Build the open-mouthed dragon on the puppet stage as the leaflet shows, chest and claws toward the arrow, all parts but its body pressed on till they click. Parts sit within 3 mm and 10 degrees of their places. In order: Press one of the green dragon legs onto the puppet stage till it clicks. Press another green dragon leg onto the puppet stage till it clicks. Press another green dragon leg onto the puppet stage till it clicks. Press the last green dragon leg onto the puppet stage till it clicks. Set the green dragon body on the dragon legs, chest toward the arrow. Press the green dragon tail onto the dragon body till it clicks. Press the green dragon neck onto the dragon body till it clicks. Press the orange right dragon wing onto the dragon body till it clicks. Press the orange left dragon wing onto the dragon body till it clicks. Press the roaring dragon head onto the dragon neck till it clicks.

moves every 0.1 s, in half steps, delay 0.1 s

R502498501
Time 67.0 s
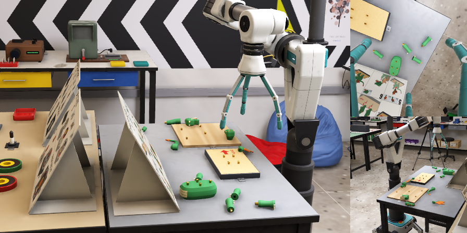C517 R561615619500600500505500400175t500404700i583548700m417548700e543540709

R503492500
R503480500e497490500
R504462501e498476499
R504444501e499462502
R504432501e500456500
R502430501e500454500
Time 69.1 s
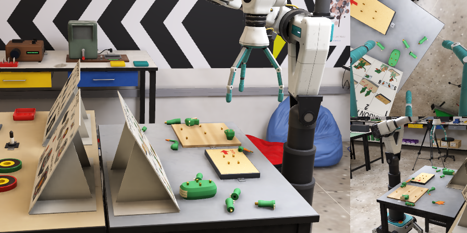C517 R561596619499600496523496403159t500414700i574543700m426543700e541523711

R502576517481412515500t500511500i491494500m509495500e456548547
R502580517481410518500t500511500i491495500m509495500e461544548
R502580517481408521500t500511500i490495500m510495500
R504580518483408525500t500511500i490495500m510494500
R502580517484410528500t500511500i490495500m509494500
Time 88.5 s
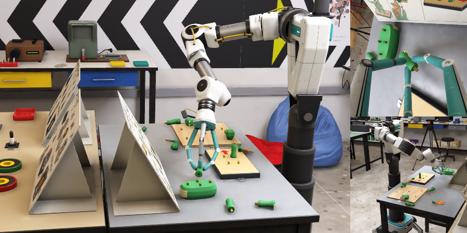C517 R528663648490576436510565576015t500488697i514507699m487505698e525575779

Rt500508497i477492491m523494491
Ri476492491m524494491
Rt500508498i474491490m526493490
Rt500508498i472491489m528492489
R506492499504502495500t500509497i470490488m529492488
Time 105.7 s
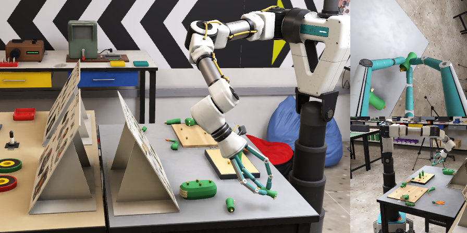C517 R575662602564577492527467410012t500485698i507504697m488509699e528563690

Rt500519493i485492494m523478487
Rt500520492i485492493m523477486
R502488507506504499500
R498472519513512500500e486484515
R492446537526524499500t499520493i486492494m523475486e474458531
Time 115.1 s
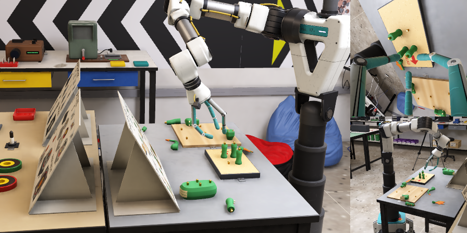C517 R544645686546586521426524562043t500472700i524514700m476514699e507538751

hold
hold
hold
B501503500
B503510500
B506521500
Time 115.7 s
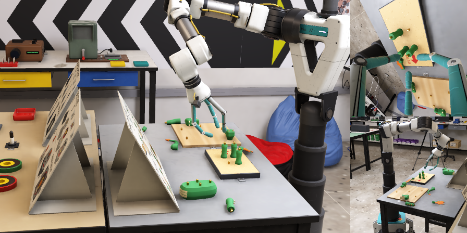C517 R544645686546586521426524562043t500472700i524514700m476514699e508538749

B509533499
B512544499
B514553499
B516559499
B517562499
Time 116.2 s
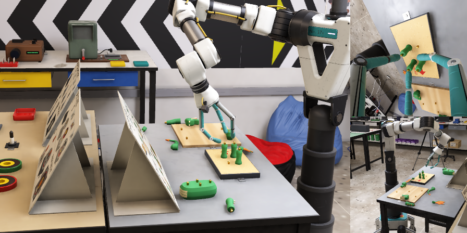C517 R553645665546586521426524563043t500472700i524514700m476514699e518537725

B518563499
B518563499
B517561499
B515556499
B514550500
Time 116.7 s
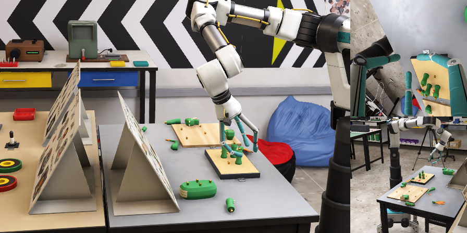C517 R566645636546586521426524563043t500472700i524514700m476514699e530538701

B512542500
B509532499
B505520499
B502509500
hold
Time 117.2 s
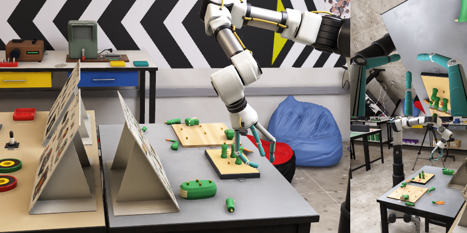C517 R575645617546586521426523563043t500472700i524514700m476514699e538538684

hold
hold
hold
hold
hold
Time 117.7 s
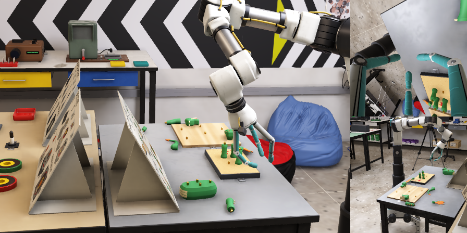C517 R574645618546586521426524563043t500472700i524514700m476514699e538538684

hold
hold
hold
hold
R498502493497488500500
R494506485493474500500
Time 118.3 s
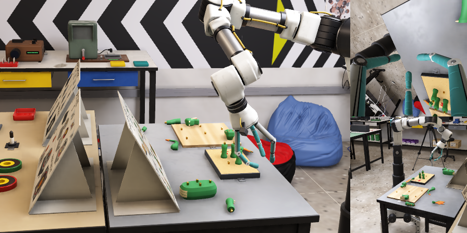C517 R575645618546586521426524563043t500472700i524514700m476514699e538538682

R486510472488452499500
R479516461485436496500
R475518456484424495500
R472522454485418493500e505528418
R471522453487414490500e509528416
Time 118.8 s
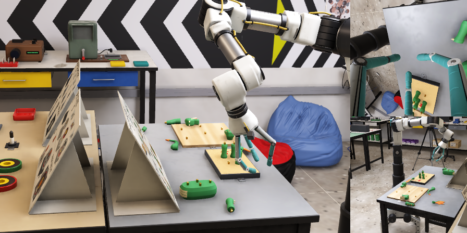C517 R571647613540587528411529535043t500472700i524514700m476514699e538541673

R472522451488414489500e511530416
R472522451491414486500e514536415
R472522451493414482500e519536416
R472524451495414481500e521540416
R472524451499414479500
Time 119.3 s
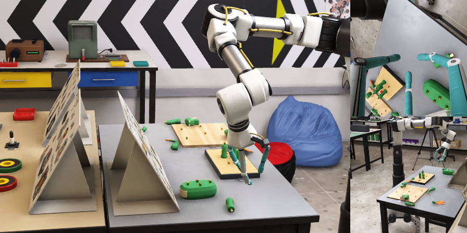C517 R563652604527587541410538477043t500472700i524514700m476514699e540547656

R472524451500416477500
R472524451502416474500
R471524453505416471500e539544416
R471524453507418470500
R472524454511420468500
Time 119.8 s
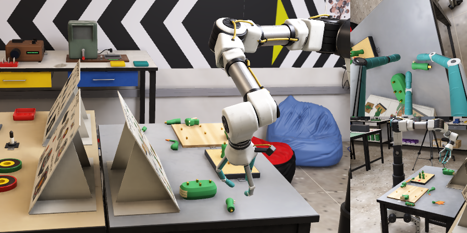C517 R556657595514584553446551434043t500472700i524514700m476514699e546556639

R475524456511424468500
R479518464511436473500
R485512473509452479500
R492506484505470486500
hold
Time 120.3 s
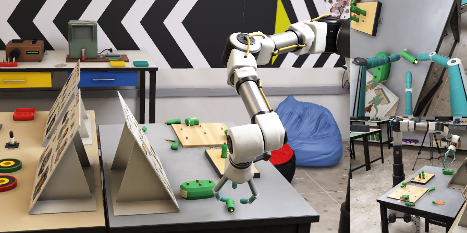C517 R549662587502577563496563423043t500472700i524514700m476514699e556566624

R500500497501494498500
hold
hold
hold
R505514514t500501500i499499500m501499500
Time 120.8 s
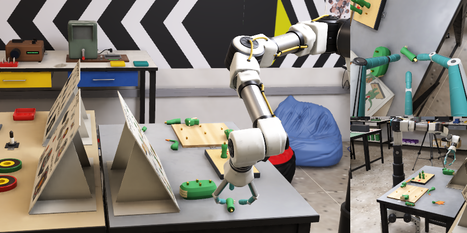C517 R549662587500577564501564423043t500472700i524514700m476514699e557566623

R505530526t500509498i489493497m510494497
R507544538t500502500i498498500m502499500e488518519
R504548541t500506499i493496498m507496499
R505542536t500498501i504502501m497502502
R505534529t500501501i499500501m500500501
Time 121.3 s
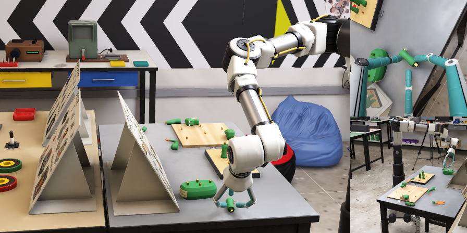C517 R549670593500577564500564423028t500478699i517510698m482510699e554569627

R504522521t500503501i498499501m502499501
hold
R503504502t500506500i496498500m504498500
R503502500t500501500i496498500m504497500
Ri496498500m501500500
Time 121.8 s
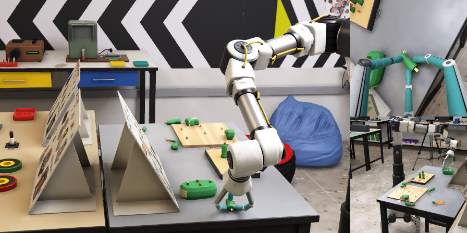C517 R549673595500577564500564423025t500480700i515509699m484509700e554570629

Rt500503499i499500500m502499500
Rt500512496i491495496m511495496
Rt500513496i490495496m512494495
R503490500t500510498i491496497m509495497
R503480500i492496497
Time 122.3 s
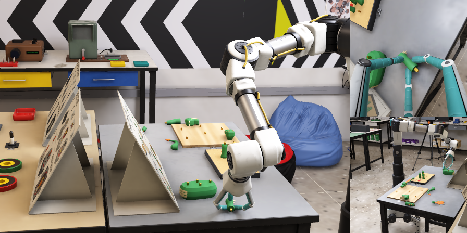C517 R549673596500576564500564424021t500482699i514507699m485508699e554570628

R503464500i491496497m509495497
R503452500i488495496m513495496
R503446500t500504499i486495496m515495495
R503448500t500505498i485495495m516494494e492466507
R503460500t500506498i483495494m517494494
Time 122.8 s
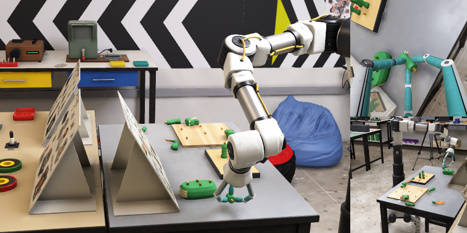C517 R549665595500577564500564423016t500487698i513506699m486507699e552566630

Rt500507497i481495493m519494493
Rt500507497i480494492m521493492
Rt500508497i478493491m522493491
Ri476493491m524492491
Rt500508497i475493490m526492490
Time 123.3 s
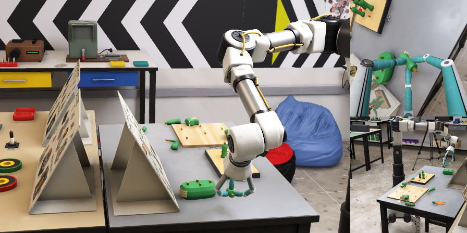C517 R549662595500577564500564423014t500489697i513506699m486507699e551563631

Rt500509497i473492489m527491489
R503496502500498497500t500510496i472492488m529491488
R504486518497492488500t500511496i470492487m530490487
R503474540494482475500t500511496i468491486m532490486
R503458572487466458500t500511496i467490485m533489485
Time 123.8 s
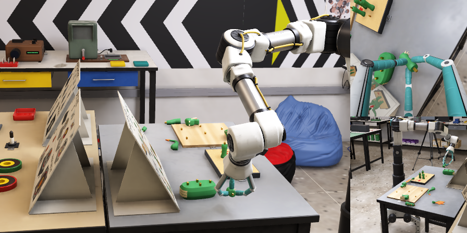C517 R549661598502578563507563423013t500491696i513506698m486508699e549562634

R503446598482452441500t500512496i465490484m535488484
R502444617476442432500i463489483m536487483
R503450625473438427500t500513496i462489482m538487482e448474677
R503464628468436426500i460488481m540486481
R504476626466434426500t500514495i459487480m541485480
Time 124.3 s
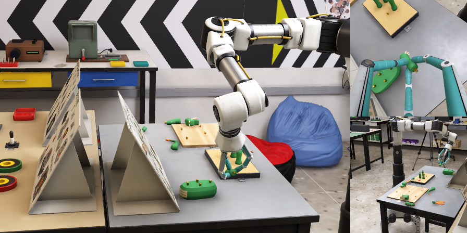C517 R550652619516583553559535427012t500492696i513506698m487508699e538555666

R506486628463432429500i458487479m542485479
R506492628459430431500t500514494
R505498629457430435500i458488479m541486479e515512672
R505502629453430436500t500513495i459489480m541486480e527510663
R503508628450430440500m541486480
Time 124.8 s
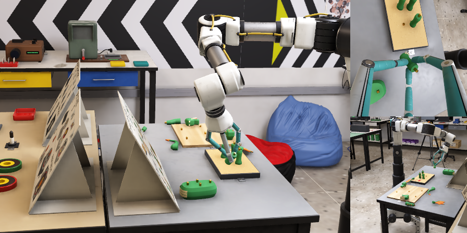C517 R552651644534585540591481463012t500492696i512507698m487508699e538558701

R504516626446432442500t500512496
R506528625444432445500t500511496m541487480
R505534619445436450500i458489479
R504530601453446459500t500511496i458490479
R505524576462460471500t500510497
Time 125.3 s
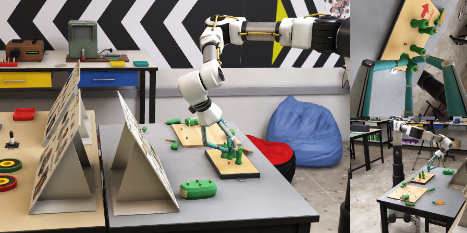C517 R553656668550582528581444517012t500492696i512507698m487508699e548561727

R503514545476474482500
R503506522m542488480
Rt500509497i457491479
hold
hold
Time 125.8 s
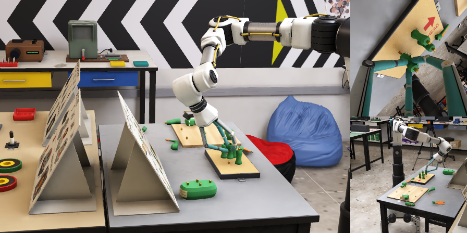C517 R554658673554581525574441532012t500492697i512507698m487509699e550562731

Rt500508497m542488479
hold
hold
R502498497m543489479
Rt500507498
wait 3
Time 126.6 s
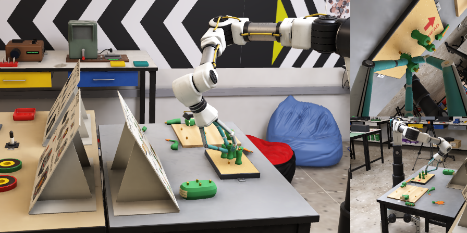C517 R553658673554581525574441532013t500492697i512507698m487509699e550562731

R501500498499500504500
R501506498
R501510498500500507500
R503514500
R503516500
R503516500t500507498
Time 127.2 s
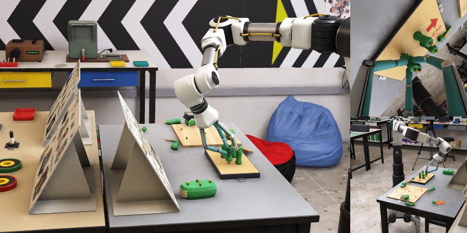C517 R553661673551582525576443532013t500492697i512507698m487509699e550562731

R503512500
hold
hold
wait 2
R503506500t500509497i452488474m548485474
R503514500t500510496i451488473m549485473
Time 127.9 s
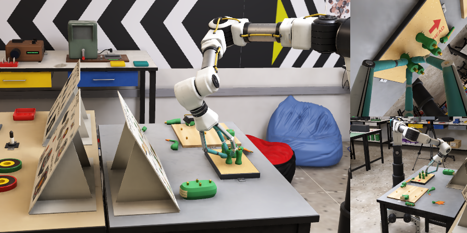C517 R553663673551582525576443532013t500492697i512507698m487509699e550563731

R503520500i452489475m548486475
R501520498t500509497m547486475
R503512500t500507498
R504502501t500521489i460475478m539474478
R504492501
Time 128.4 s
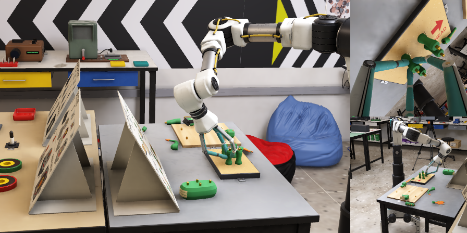C517 R553664673551582525576443532012t500495696i513509698m487511699e550564730

R504486501t500520490i460476478
R504486501i460479478m540477478
Rt500522490i460481478m540479478
Ri460483479m540481479
hold
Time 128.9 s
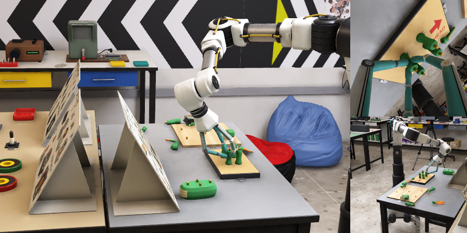C517 R553663673551582525576443532011t500493695i513505698m487507699e550563731

hold
R501496498e496494495
R501498498t500517493i469487486m532485485
Rt500506498i489495496m511495496
Rt500499500i501500500m499500500
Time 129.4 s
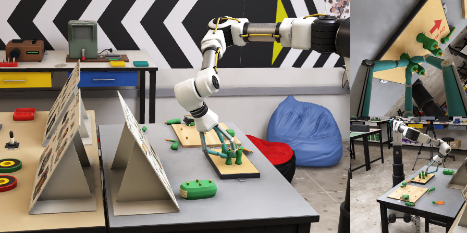C517 R553663673551582525576443532011t500494695i513505699m487508699e550563731

Rt500498500i501500500m499500500
Rt500498500i501500500m499500500
Rt500498500i501501499m499501499
Rt500493501i505503500m496503500
Rt500490502i505505500m495503500
Rt500490503
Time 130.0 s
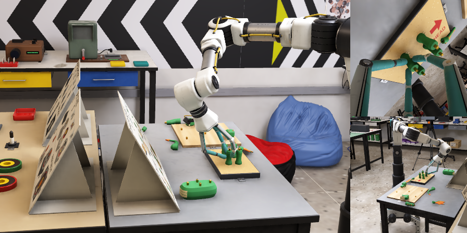C517 R553663673551582525576443532020t500489696i517507699m483510699e550562730

Rt500493503
Rt500495502
hold
Ri500501500
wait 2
R498488496
R490478493
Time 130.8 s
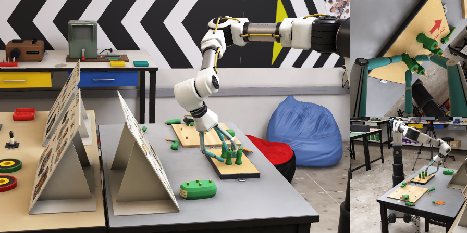C517 R553663673551582525576443532035t500476699i521512699m479512699e550562730

R481462488
R474452485
R474450485
R475454486
R486468492
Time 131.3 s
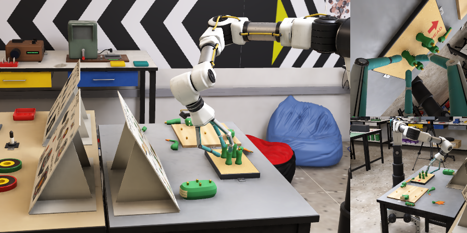C517 R548656671551582525576444532035t500476699i521512699m479512699e549561729

hold
hold
R501496498
hold
hold
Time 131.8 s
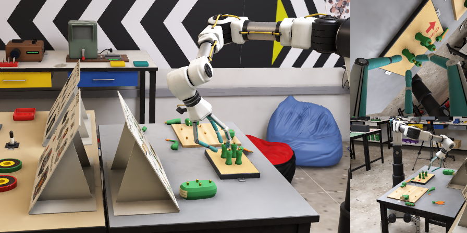C517 R547653670551582525576443532035t500476699i521512699m479512699e549560729

R497496480495496504500t500494500i505503500m495503500
R491494458490492510500t500488500i510506500m490506500
R480492424481486518500t500484500i514508500m486508500
R470492397475480526500t500483500i515508500m485509500
R465492378471476531500t500483500i515509500m485509500e478492456
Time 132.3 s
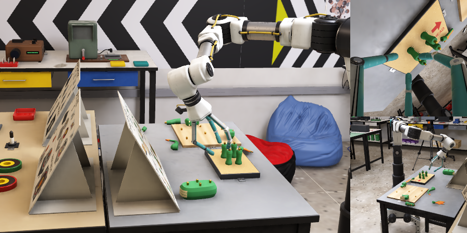C517 R545653665547585523577448538058t500464699i530518699m470517699e548560727

R462492368471472535500t500488500i512507500m488507500e476492446
R461492363469472537500e477496445
R461492363471470538500e478500443
R462492365474470538500e479502441
R466492373475472536500e480502440
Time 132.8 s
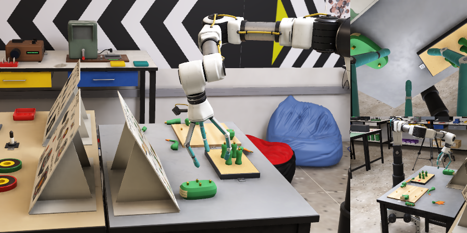C517 R534653635519598510576478562095t500447699i547527699m453527699e542559713

R473494394480476530500
R479496419485482523500
R489496452491490516500
hold
hold
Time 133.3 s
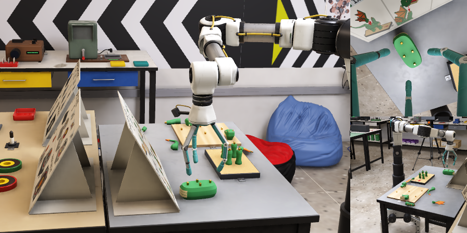C517 R527652617502600501569498573095t500446699i547527699m453527699e539559705

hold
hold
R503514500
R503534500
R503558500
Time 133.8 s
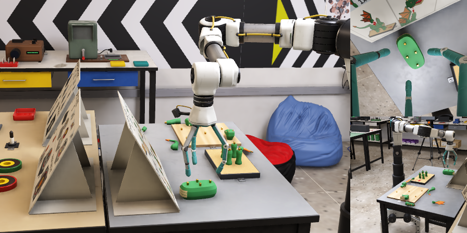C517 R527654616501600500568500573095t500446699i547527699m453527699e539560705

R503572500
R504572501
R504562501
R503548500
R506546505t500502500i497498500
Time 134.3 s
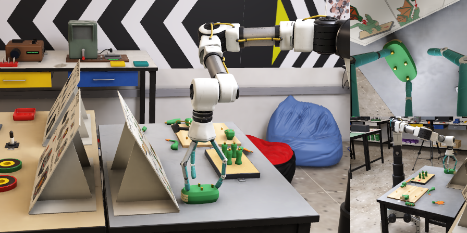C517 R526665616499600499569502573095t500448699i547527699m452529698e539565703

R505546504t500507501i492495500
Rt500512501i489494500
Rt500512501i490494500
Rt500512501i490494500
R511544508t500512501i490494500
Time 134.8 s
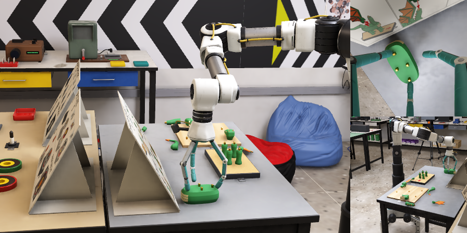C517 R526665615499600495568504573083t500453698i534519699m452533697e539566704

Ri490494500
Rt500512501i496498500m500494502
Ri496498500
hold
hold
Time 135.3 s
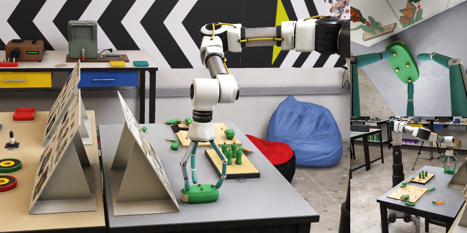C517 R525665615498600495568505573075t500454699i524514699m452534697e540566704

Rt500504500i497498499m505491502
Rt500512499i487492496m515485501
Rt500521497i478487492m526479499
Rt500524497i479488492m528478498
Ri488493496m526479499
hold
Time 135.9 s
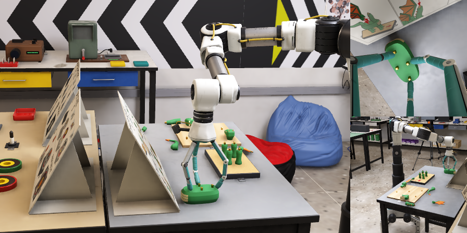C517 R527666615500600496568503573054t500465696i512504695m456530696e539566704

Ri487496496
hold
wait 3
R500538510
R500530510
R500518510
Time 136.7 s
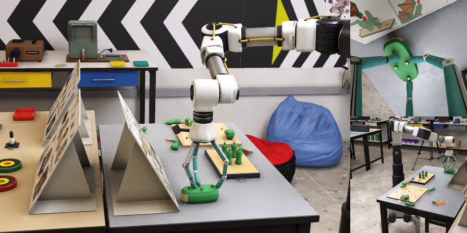C517 R527666615501600497568502573049t500472695i512503695m456528697e539566703

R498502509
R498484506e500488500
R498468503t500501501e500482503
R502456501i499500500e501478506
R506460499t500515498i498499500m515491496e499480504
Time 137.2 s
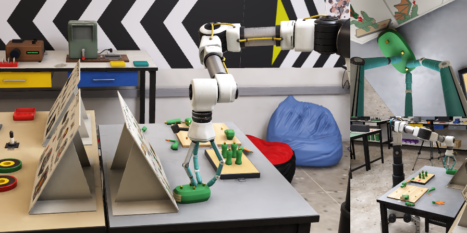C517 R526664616501600500568500573019t500476695i499500691m479512696e539564704

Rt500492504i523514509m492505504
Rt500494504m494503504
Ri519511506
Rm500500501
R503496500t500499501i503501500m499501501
